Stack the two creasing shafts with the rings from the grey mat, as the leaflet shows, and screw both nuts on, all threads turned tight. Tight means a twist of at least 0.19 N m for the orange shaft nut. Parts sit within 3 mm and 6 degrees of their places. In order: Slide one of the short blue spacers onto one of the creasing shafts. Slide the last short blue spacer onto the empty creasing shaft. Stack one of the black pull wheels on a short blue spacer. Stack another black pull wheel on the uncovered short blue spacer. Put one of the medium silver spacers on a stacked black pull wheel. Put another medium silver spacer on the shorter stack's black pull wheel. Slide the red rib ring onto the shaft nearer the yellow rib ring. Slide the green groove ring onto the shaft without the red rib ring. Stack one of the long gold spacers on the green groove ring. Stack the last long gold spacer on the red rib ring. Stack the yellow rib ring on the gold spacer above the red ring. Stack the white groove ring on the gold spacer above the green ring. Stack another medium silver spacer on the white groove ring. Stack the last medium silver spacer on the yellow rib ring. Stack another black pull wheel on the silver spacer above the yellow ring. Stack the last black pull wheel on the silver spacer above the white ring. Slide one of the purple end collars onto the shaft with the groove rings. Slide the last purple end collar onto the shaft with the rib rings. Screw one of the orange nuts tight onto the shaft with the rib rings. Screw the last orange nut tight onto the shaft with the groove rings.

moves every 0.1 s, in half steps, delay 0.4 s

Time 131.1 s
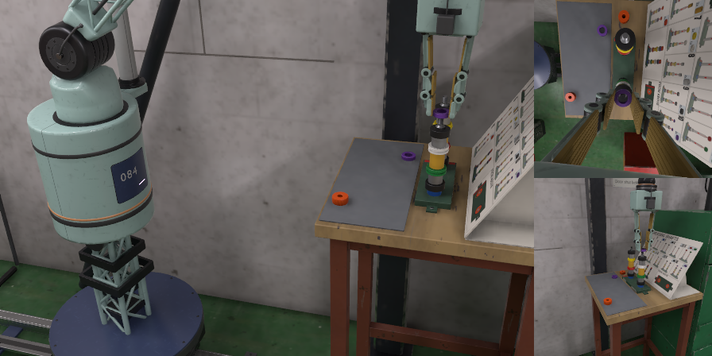C530 R584644563500600501591501459034e484511600

hold
hold
hold
R500500500500500500518
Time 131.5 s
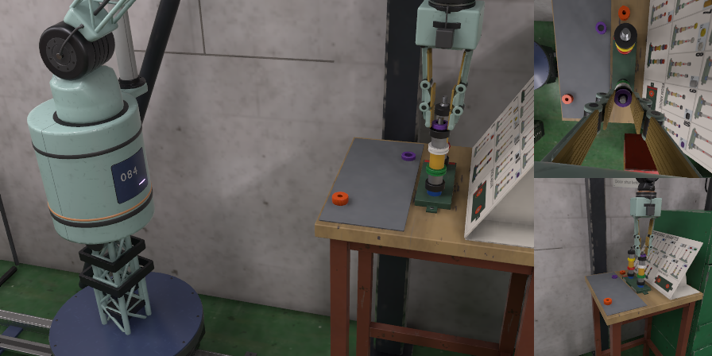C530 R584650563500600501591500459034e485513600

hold
hold
hold
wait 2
R500486500
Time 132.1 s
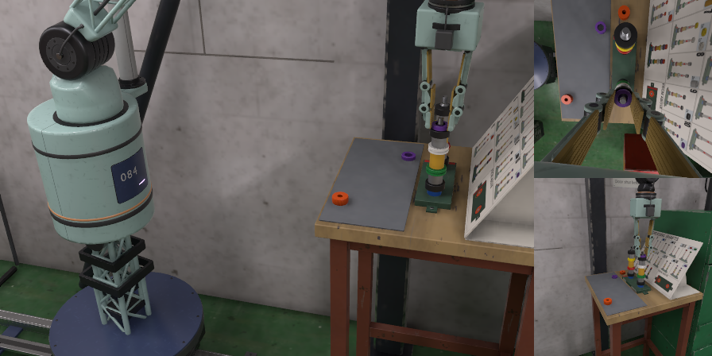C530 R584650563500600500591500459042e485513600

R500462500
R497444514500498500500
R496438539
R493452568498496501500
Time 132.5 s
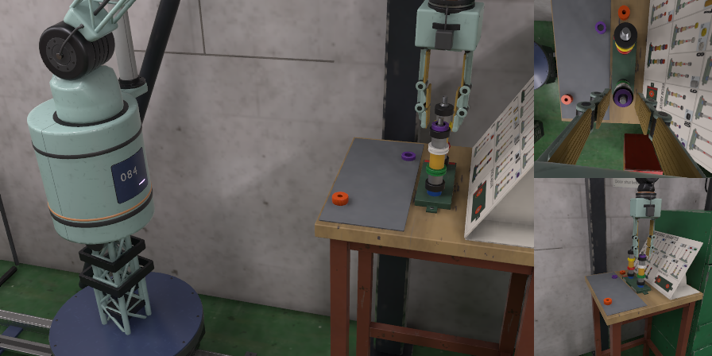C530 R584650563500600501591500459052e485512600

R491476593498494501500
R491496606501494502500
R488502610501494502500
R488500610501494502500
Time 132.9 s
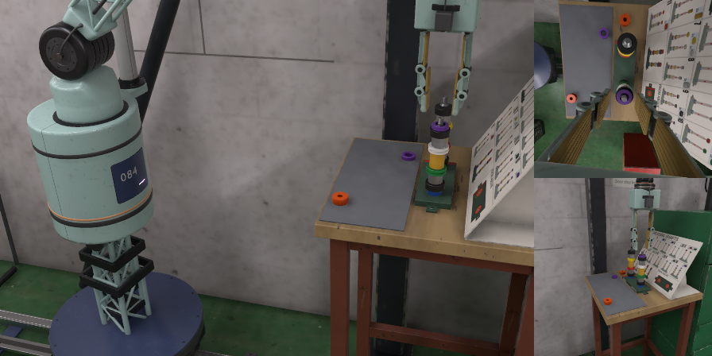C530 R584638569501600500592500460052e480506606

R488498610501494502500
R490516599503494501500
R492544581503494501500
R496576551504494502500
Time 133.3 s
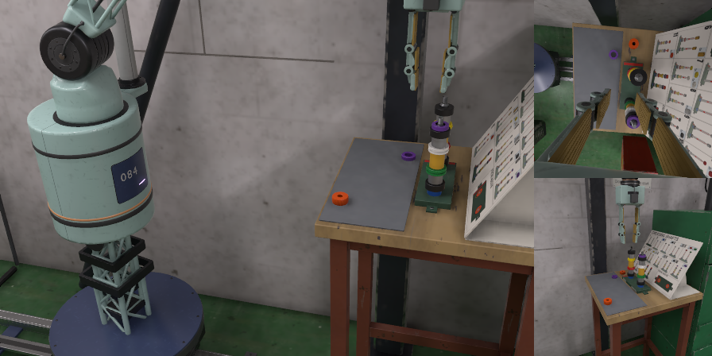C530 R581637592500600499593499464052e477500618

R499598523504494502500
R499608503503494501500
R501610497502494499500
R499608498502494499500
